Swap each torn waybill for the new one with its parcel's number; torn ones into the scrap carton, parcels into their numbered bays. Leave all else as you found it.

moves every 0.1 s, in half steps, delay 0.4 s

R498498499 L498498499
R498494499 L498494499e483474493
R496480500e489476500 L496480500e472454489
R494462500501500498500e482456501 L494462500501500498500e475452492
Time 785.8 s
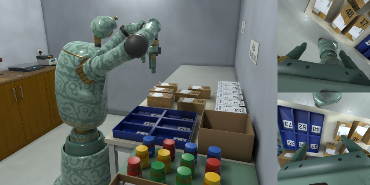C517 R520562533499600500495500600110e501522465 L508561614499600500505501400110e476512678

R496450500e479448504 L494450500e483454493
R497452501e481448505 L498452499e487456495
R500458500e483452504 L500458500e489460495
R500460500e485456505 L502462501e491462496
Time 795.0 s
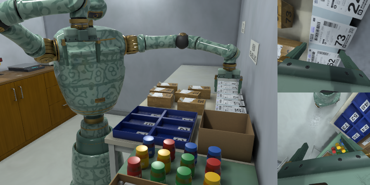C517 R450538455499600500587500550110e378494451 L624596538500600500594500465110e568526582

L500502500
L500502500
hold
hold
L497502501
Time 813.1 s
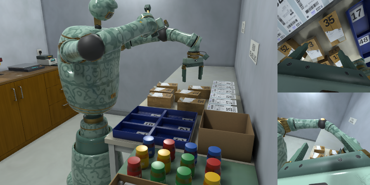C517 R528508539529508595591466475110e462521437 L577581551500600500409500459101e544517615

R576514436566536566500e512526507
R570546440558536569500e512522507
R559572446551536570500e515520510
R544594455544534572500e517518511
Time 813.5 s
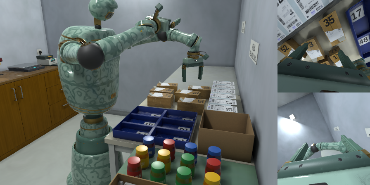C517 R543495529559475576580531448110e462528436 L577581551500600500409500459101e544517615

R526610463535532573500e515516510
R508620471526532573500e515514510
R487622480519528570500e516512513
R469620485511524569500e516512513
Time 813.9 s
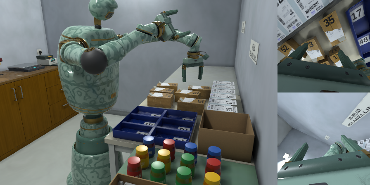C517 R558504516588485545536584459110e464532438 L577581551500600500409500459101e543517615

R454614490503520566500e514512512
R445604493499516562500e514510512
R436592493495512556500e513510512
R431578494492508553500e511510509
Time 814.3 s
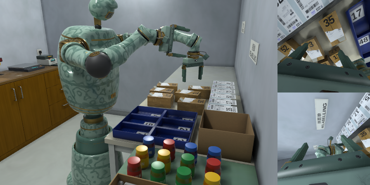C517 R560530509593527525478595478110e467536440 L577581551500600500409500459101e543517615

R431564494489504547500e511508511
R433552494487500542500e511508511
R438542494485498537500e511508511
R445534493485496533500e510508508
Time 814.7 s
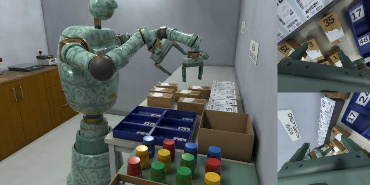C517 R548553507573566514436575484110e470539442 L577581551500600500409500459101e543517615

R454526492487494527500e508506507
R460518492488494523500e507506505
R465512495488492519500e507504505
R472510495490492513500e505504504
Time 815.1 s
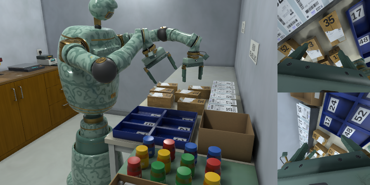C517 R533565506549587507415549479110e472542444 L577581551500600500409500459101e543517615

R478508495494494510500e503504503
R484506498494496509500e503502503
R490502498495498507500e503500503
R494500500
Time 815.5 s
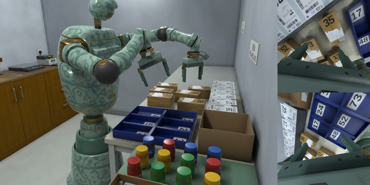C517 R524569504532595501409531471110e473543445 L577581551500600500409500459101e543517615

hold
hold
L483504504500526504500
L467510508503552510500
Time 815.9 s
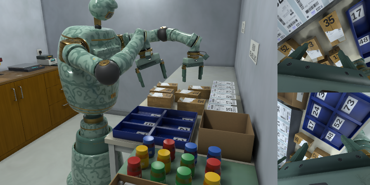C517 R521571504526597498409524467110e474544446 L577581551500600500409500459101e543517615

L461512512502560512500
L461512510502560512500
L461512510502560512500
L461512510502562512500
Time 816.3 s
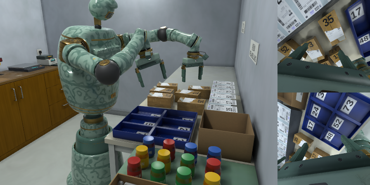C517 R521571503526597497409523467110e474544446 L576581552498600500406499466101e544518616

L461512510499562513500
L462512513499560513500
L462512513497558514500
L461512510495558513497
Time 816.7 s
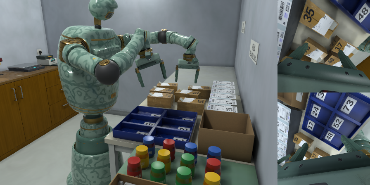C517 R521571504526597497409523467110e474544446 L567584554491599504401490511101e544522618

L461512510492560514500
L463512511491560516500
L463512511490558515500
L463512511487556516500
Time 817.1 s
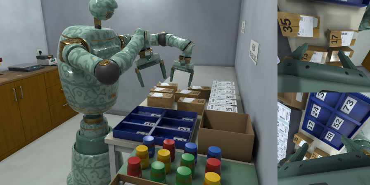C517 R521571503526597497409523467110e474544446 L559587557484598509418482555101e544526621

L463512511486556518500
L463512511484556519497
L461512510484556519500
L461512510484556519500
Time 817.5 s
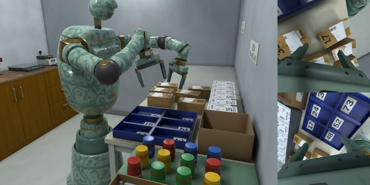C517 R521571503526597497409523467110e474544446 L551590559478597510453480586098e544532623

L465510512486552518500
L469508511487546516500
L480506507491530511500
L490504504496514505500
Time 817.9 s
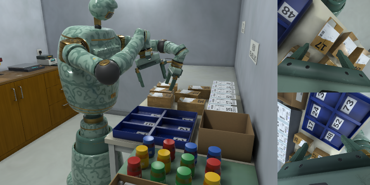C517 R521571504526597497409523467110e474544446 L543592561469594510496488599095e544538627

L496500500499506502500
L498498499500502500500
hold
hold
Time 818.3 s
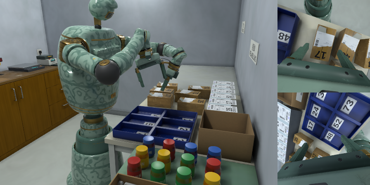C517 R521571504526597497409523467110e474544446 L537594564462591513530499595095e543543628

L480528507
L462558513
L469574511
L487572506
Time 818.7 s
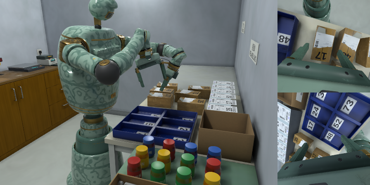C517 R521571503526597497409523467110e474544446 L536594563462591513533500594095e543544627

L496548500
L498520499
hold
hold
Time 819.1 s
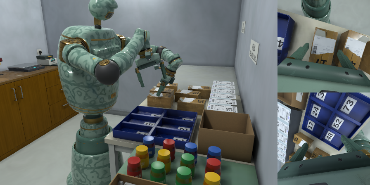C517 R521571504526597497409523467110e474544446 L531605565462591513533500595095e541551630

L500498500500500500482
hold
hold
hold
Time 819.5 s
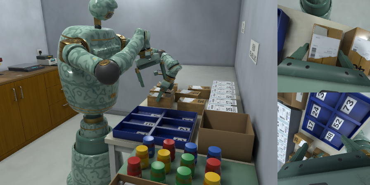C517 R521571504526597497409523467110e474544446 L531612565461591513533500595095e539555629

L498500499500500500493
L498500499500500500504
L497496501
L499482502
L500466500
L498470499
L498482499
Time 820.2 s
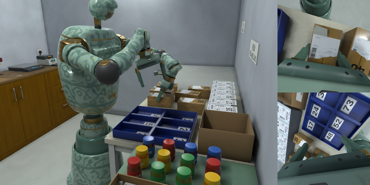C517 R521571504526597497409523467110e474544446 L531612565461591513533500595081e539555629

L500492500
hold
hold
R483524536515512495471 L500498468500488500500
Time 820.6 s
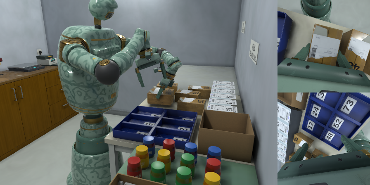C517 R521571504526597497409523467110e474544446 L531607565462591513533500595081e540552630

R471548572528524490460 L501500434500478500500
R468556584533528488460 L502504421501476498500
R468554584533528488460e491586533 L502508425499476497500
R471554587531526489460e491590544 L501518444498482499500
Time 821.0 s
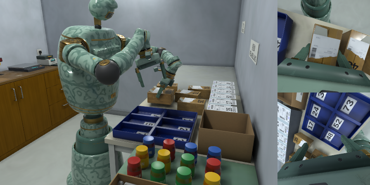C517 R520571504526596498408524468110e474544446 L531606565461591513531500595081e540552630

R477554588526522489483e493586553 L500526463498488499500
R490548584517514490500e501572561 L500522483
R501540576508508490500e507556561 L500510496500498500500
R503526551e506532543 L500502500500498500500
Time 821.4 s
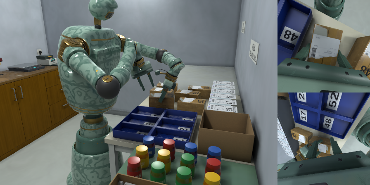C517 R513584523536592514407537496031e473559451 L531608548460591506514500599081e541553618

R501512524501500498500e502516522
R501504507e500506506
hold
hold
